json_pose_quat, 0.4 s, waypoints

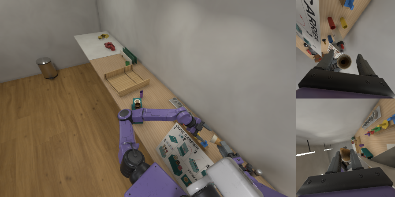R 515 -12 345, 54 84 -6, -5 -4 -100, 30. L 518 85 334, 38 -75 -54, 87 10 48, 70. Base. Camera -75 64 1065, 53 46 -71, 71 -70 7
{"right": {"position": [0.515, -0.012, 0.345], "rotation": [0.660, -0.695, 0.212, -0.188], "gripper": 0.030}, "left": {"position": [0.518, 0.085, 0.334], "rotation": [0.467, 0.662, 0.574, -0.117], "gripper": 0.070}, "base": [0.000, 0.000, 0.000]}

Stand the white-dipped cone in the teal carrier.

{"right": {"position": [0.516, -0.013, 0.346], "rotation": [0.660, -0.696, 0.212, -0.188], "gripper": 0.028}, "left": {"position": [0.518, 0.079, 0.334], "rotation": [0.464, 0.662, 0.578, -0.113], "gripper": 0.067}}
